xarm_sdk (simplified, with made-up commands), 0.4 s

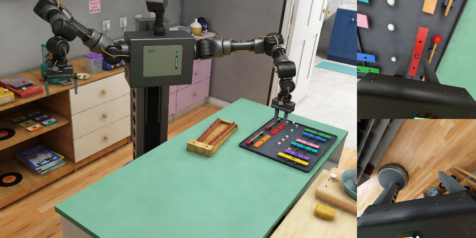R 350 -528 1027, 0 0 -100, 0 -100 0, 110. L 483 551 832, 0 0 -100, -84 -55 0, 36. Base. Camera 1994 -529 1688, -85 29 -44, 30 95 5
right.set_servo_cartesian([349.6, -527.7, 1026.8, -180.0, 0.0, 0.0])
right.set_gripper_position(850)
left.set_servo_cartesian([482.6, 551.2, 832.2, 180.0, 0.0, -56.9])
left.set_gripper_position(281)
base.move(0.0, 0.0, 0.0)

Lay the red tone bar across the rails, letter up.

right.set_servo_cartesian([349.8, -527.6, 1026.6, -180.0, 0.0, 0.0])
left.set_servo_cartesian([482.4, 550.8, 826.6, 180.0, 0.0, -56.9])
